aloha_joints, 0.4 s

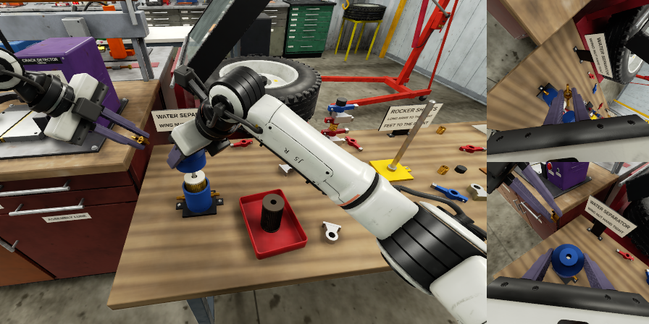R joints 70 -13 -60 74 -129 75 11, 501 255 199, 30 58 -76, 88 -47 -1, 72. L joints 81 86 -72 107 -80 62 100, 507 382 213, 51 -33 -80, 83 -5 56, 20. Torso joints 350. Base. Head 15 41. Camera 151 22 526, 72 20 -66, 26 -96 0
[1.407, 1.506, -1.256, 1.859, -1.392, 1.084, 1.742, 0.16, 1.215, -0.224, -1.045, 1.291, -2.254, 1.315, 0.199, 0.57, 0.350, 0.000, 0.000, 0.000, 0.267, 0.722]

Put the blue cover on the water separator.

[1.407, 1.507, -1.256, 1.859, -1.390, 1.083, 1.740, 0.00, 1.156, -0.224, -1.092, 1.221, -2.275, 1.203, 0.134, 0.49, 0.350, 0.000, 0.000, 0.000, 0.265, 0.721]
